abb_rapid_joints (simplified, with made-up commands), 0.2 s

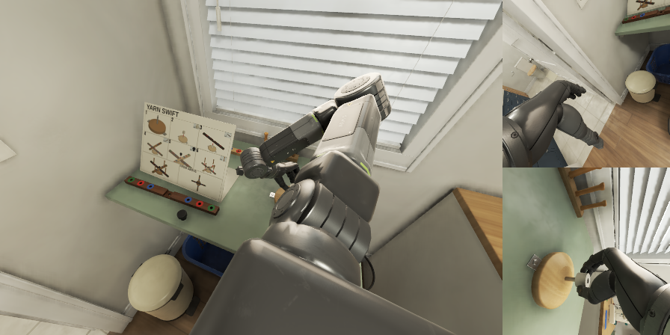R joints 30 103 -66 130 -119 107 -63, 92 -533 901, -63 -2 -78, -4 -100 6, 24, tips 15 26 124, 23 65 125, 7 65 125, -10 43 56, -22 42 51. L joints 53 77 -33 125 82 -75 19, 399 296 1055, 0 0 -100, -91 42 0, 96, tips 15 12 123, 21 -106 124, 4 -106 125, -13 -107 122, -28 -104 102. Torso joints 306. Base. Head -62 43. Camera 43 -74 1402, 32 -65 -69, -89 -46 3
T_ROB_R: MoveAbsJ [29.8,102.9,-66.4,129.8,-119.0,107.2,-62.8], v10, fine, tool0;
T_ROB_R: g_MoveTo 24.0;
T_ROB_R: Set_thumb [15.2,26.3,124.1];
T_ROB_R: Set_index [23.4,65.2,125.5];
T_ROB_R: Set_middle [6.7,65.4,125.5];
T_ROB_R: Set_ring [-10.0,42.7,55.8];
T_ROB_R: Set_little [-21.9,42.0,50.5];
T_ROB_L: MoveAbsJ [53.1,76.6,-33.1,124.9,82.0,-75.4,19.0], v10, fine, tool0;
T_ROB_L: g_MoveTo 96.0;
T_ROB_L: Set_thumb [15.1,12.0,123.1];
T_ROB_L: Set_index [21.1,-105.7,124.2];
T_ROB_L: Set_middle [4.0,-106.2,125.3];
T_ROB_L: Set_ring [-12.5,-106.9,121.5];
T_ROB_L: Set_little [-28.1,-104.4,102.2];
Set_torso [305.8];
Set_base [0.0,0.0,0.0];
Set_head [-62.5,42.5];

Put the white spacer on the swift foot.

T_ROB_R: MoveAbsJ [28.5,100.7,-67.5,128.3,-120.6,106.1,-61.5], v80, fine, tool0;
T_ROB_R: g_MoveTo 8.8;
T_ROB_R: Set_thumb [16.3,46.4,118.1];
T_ROB_R: Set_index [22.3,54.7,122.5];
T_ROB_R: Set_middle [6.3,55.3,121.5];
T_ROB_R: Set_ring [-10.5,42.2,56.4];
T_ROB_R: Set_little [-21.3,41.3,51.0];
Set_base [0.2,0.1,0.0];
